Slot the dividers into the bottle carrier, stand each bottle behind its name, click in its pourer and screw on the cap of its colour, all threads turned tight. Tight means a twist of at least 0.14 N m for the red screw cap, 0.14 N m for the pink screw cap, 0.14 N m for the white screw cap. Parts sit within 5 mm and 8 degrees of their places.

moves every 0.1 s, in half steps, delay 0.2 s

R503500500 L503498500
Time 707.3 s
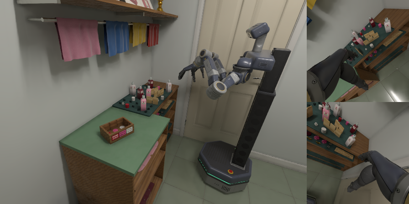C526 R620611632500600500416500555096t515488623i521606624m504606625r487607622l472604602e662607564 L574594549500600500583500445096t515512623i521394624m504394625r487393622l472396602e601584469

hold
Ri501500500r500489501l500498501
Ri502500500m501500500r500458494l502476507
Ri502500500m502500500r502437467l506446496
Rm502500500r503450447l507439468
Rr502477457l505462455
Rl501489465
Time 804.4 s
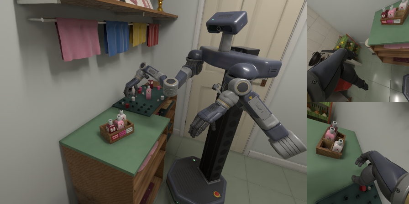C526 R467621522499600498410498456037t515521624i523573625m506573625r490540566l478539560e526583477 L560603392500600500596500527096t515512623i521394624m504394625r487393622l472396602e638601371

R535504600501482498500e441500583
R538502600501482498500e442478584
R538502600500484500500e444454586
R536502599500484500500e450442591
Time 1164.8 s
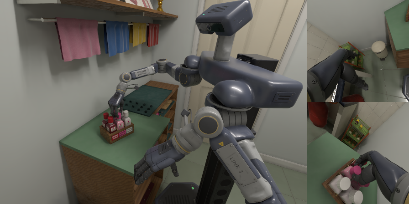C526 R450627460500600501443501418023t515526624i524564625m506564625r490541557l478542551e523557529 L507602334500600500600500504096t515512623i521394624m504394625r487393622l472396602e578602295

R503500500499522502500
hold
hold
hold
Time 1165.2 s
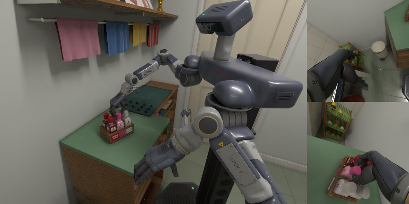C526 R450627460499600500422499438023t515526624i524564625m506564625r490542556l478542551e523548528 L507603334500600500600500504096t515512623i521394624m504394625r487393622l472396602e578602295

Rt503524492r500501500
Rt501512497i499495498m500494498
Rt500499500i500501500m500500501r500499500
Rt500498500i500502500m500502500r500499500
Rt500497500i500503500m500503500
Rt500497500i500503500m500504499
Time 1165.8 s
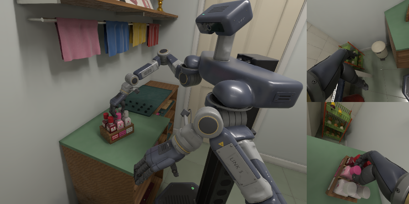C526 R450627460500600500422500437026t515524624i525565625m507565626r490542556l478542551e523548528 L507603334500600500600500504096t515512623i521394624m504394625r487393622l472396602e578602295

Rt500495500i500507500m500508499r500499502l500499501
Rt500497500i499507500r500499504l500499503
R503498500i499506500m500506500l501497504
Ri499502500r500500506l500499505
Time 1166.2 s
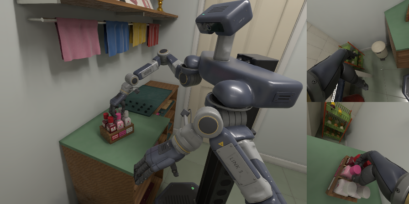C526 R450627460500600500422500437036t515520624i525571625m507571625r490541557l478541552e523548528 L507603334500600500600500504096t515512623i521394624m504394625r487393622l472396602e578602295

hold
R501498498500484500500i500499500r500500504l500500503e504534508
R501498498500456500500t500501500e507596516
R502500501500440500500m499501501r500500502l500500502e501626508
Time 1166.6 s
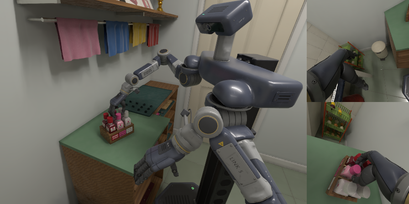C526 R450627460500600500425500434040t515519624i524574625m506575625r490540564l478539557e523551529 L507603334500600500600500504096t515512623i521394624m504394625r487393622l472396602e578602295

R502500504500428500500m499500501l500500502e485608490
R502500501500412500500
R501500498500402500500
R503500497502398501500m501499500e423510448
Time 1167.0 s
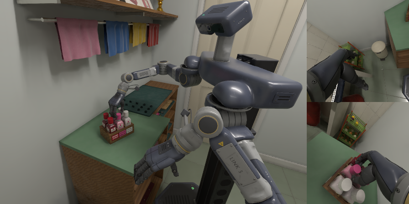C526 R450627461500600500462500408039t515520624i524574625m506575626r490540566l478539560e520573527 L507602335500600500600500504096t515512623i521394624m504394625r487393622l472396602e578602295

R501498498502398501500
R503498500503398500500e414476431
R503500500501398498500e424468426
R502498501500400500500
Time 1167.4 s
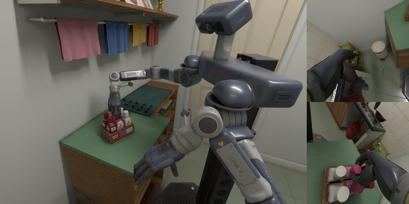C526 R450627460500600499536499407039t515520624i524574625m506574626r490540566l478539560e503573515 L507603334500600500600500504096t515512623i521394624m504394625r487393622l472396602e578602295

R502498501502400501500e442482422
R503500503502398501500
R502498501502398501500e457468432
R502500501502400501500e468450441 Le495498493
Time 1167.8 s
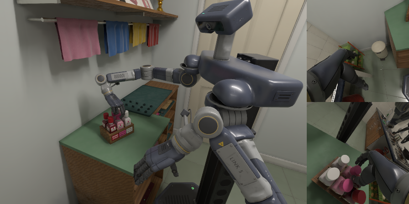C526 R450627460500600499591500458039t515520624i524574625m506574626r490540566l478539560e491569499 L507603334500600500600500504096t515512623i521394624m504394625r487393622l472396602e578602296

R502496501502422501500e480456458
R503496503500462500500
R503502503
hold
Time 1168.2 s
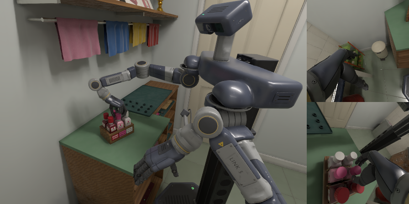C526 R451627460500600500598500520039t515520624i524574625m506574626r490540566l478539560e486561491 L507603334500600500600500504096t515512623i521394624m504394625r487393622l472396602e578602295

hold
hold
Rt500503500i500497500m500495499
Rt500504500i500496500m500494499
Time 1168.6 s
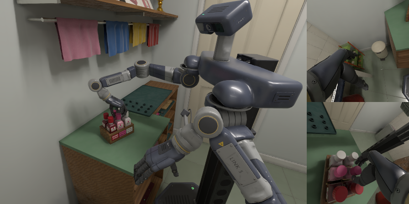C526 R450627460500600500598500521039t515520624i524574625m506574626r490540566l478539560e486561490 L507603334500600500600500504096t515512623i521394624m504394625r487393622l472396602e578602295

Rt500504500i500496500
Rt500504500i500496500m500496500
Rt500503500i500496500m500496500
Rt500499500i500496500m500496500
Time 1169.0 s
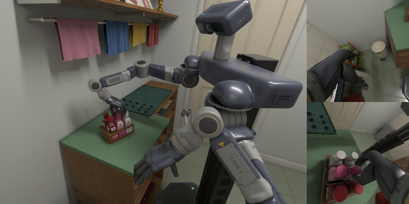C526 R450627460500600500598500521029t515524624i524569625m506568625r490540566l478539560e486561490 L507603334500600500600500504096t515512623i521394624m504394625r487393622l472396602e578602295

Ri500496500m500501500
Ri500496500
Ri500496500
Rt500505499i500499499m500497499l501500499
Rt501512498i499496499m500493499r500500497l501500497
Rt501512498
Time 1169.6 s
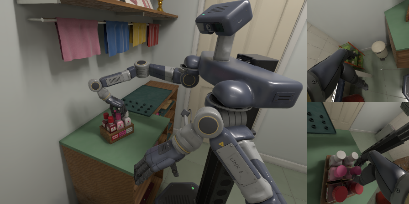C526 R451627460500600500598500521028t515523624i524564625m507568625r490540566l479539560e486561490 L507603334500600500600500504096t515512623i521394624m504394625r487393622l472396602e578602295

R502498501500508500500t501513497i499494498m499493498r500500497l501500497
R502498501500546500500t501515496i499492497m499492496r500500497l501500497
R502500501500586500500t502516496m499491496e517516537
R503500503500604500500t502517496i499491498m500490497r499500497l500500498
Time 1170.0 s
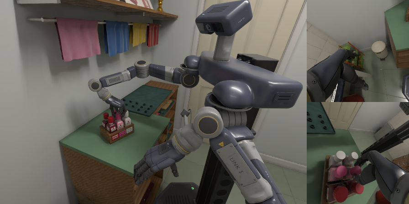C526 R450627460500600500600500506024t514526624i524564625m506566625r491540562l479539556e487563492 L507603334500600500600500504096t515512623i521394624m504394625r487393622l472396602e578602295

R502500501500606500500t502518495m500490497r499500497l500500498e542514570
R502500501500608500500t503521494i498489497m500489496l500500498
R502500501500608500500t503523493i498488496m499487495r500501497l500501498e566510584
R502500501499608502500t503524493e576502584
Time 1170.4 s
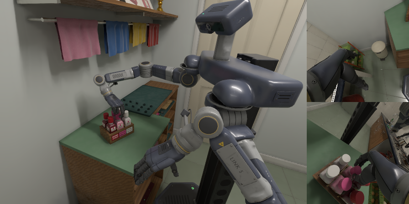C526 R451627460501600500567500426024t514526624i524564625m506566625r490540559l479539553e495566506 L507603334500600500600500504096t515512623i521394624m504394625r487393622l472396602e578602296

R500500500500608503500l500501499e581494578
R500500500500608503500t503524492m500487495r500501499l500501499e580484567
R502500501499600502500
R502500501499562502500
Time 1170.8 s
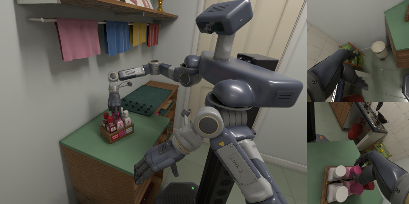C526 R450627460500600500502500400023t515526624i525564625m506566625r490541557l478541552e512564523 L507603334500600500600500504096t515512623i521394624m504394625r487393622l472396602e578602295

Rr500501499l500501500
Rt502520494i497489497m500489496
R500498500500500500500t502517495i498491497m500490496r499501499
Rt502520494i498489497m499489496
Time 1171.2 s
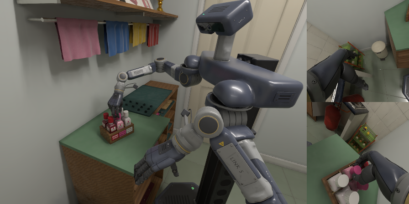C526 R450627460500600500475500403023t515526624i524564625m506566625r490542556l478542551e518562527 L507603334500600500600500504096t515512623i521394624m504394625r487393622l472396602e578602295

R502500501t501516496i498491498m499491497r500501500
Rt500506499i499497499m500497499r501500500
Rt500499500i500501500m501501500
Rt500498500i500502500m501502500
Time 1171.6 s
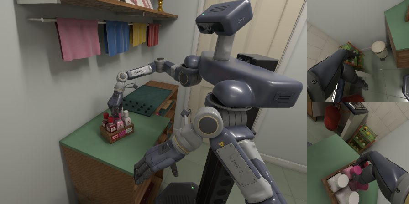C526 R450627460500600500474500403025t515525624i524565625m506566625r490543556l478542551e518562527 L507603334500600500600500504096t515512623i521394624m504394625r487393622l472396602e578602295

Rt500497500i500503500m500503500
Rt500496500i500504500m500504500
Rt500495500i500508500m500506500r499499502l501498503
Rt500497500i499508500m500506500r500498506l500499503
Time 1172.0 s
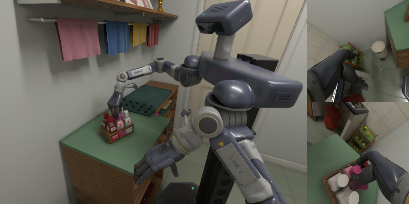C526 R450628460500600500474500403031t515522624i524568626m507569625r491543556l478542551e518562527 L507603334500600500600500504096t515512623i521394624m504394625r487393622l472396602e578602295

Ri499504500r499500505l500498505
Rm499503500r500499503l500499503
Ri500499500r500500502
R503498500500490500500r500500502l501500502e493500497
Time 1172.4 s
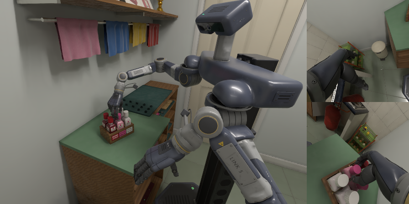C526 R450628460500600500474500403040t515519624i523575626m507575625r490541561l478540556e518562527 L507603334500600500600500504096t515512623i521394624m504394625r487393622l472396602e578602295

R503498500500482500500r500500502e489500491
R500500500500488500500m500500499r500500502
Rm500498500r500500502l500500502
R503498500r500500502
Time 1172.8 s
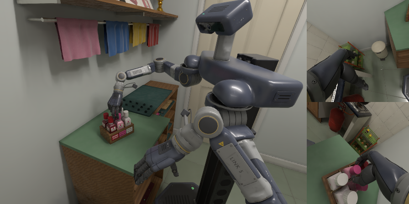C526 R450628460500600500483500402041t515519624i523574626m506576625r490541564l479540558e516563526 L507603334500600500600500504096t515512623i521394624m504394625r487393622l472396602e578602296

hold
Rr500499501
hold
Rt500505500i500494500m500495500
hold
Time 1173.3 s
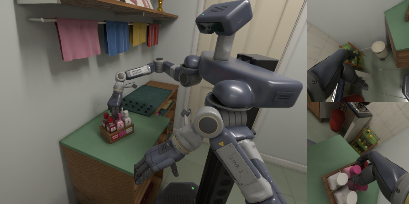C526 R450627460500600500483500402040t515519624i523574626m506574625r490540566l478540559e516562526 L507603334500600500600500504096t515512623i521394624m504394625r487393622l472396602e578602295

Rt500505500i500494500m500495500
Rt500504500i500494500m500495500
Rt500504500i500494500m500495500
Rt500501500i500499500m500495500
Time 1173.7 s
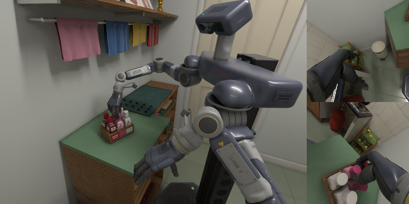C526 R450627460500600500483500402028t515525624i524568626m506568625r490540566l479540559e516562526 L507603334500600500600500504096t515512623i521394624m504394625r487393622l472396602e578602295

Rt500505499i500496499m500498499
Rt501515496i499492497m500495497r500501498l500500498
Rt502523493i498487496m500491496r500500497
Rt502518495i498490497m500492497r500500497l501500497
Ri499489497r500500497e500510500
Ri499489497r500500497l501501498e500522500
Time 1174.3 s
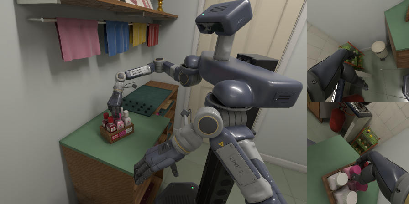C526 R450628460500600500483500402024t515527624i524566626m506565625r490540564l478540558e516562526 L507603334500600500600500504096t515512623i521394624m504394625r487393622l472396602e578602295

Rr500500497l500500498e506532502
R502498501502518501500e515532507
R502500501502556501500r500500497l500500498
R502498501500578500500
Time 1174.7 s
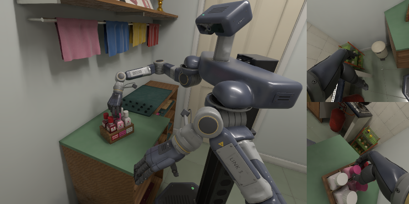C526 R450628460500600500481500402024t515526624i525565626m506565625r490540561l479540555e518568527 L507602334500600500600500504096t515512623i521394624m504394625r487393622l472396602e578602295

R502498501499576502500t502520494i498488497m500491497r500501497l500501498
R503500500499566502500l500501498e510432503
R503500500500562500500t503520494
R503500500500558497500r499501499l500501499e487438484
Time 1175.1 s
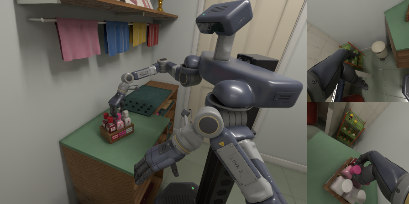C526 R450628460500600500434500425024t515526624i525565626m506565625r490541558l478541553e524558530 L507603334500600500600500504096t515512623i521394624m504394625r487393622l472396602e578602296

R503500500498556499500e492492494
R503500500500556500500e493544502
R503500500500566500500t504524492i497487495m499489495r500502499e484584500
R502500501500584500500t505525491i497486495m499488495e466584485
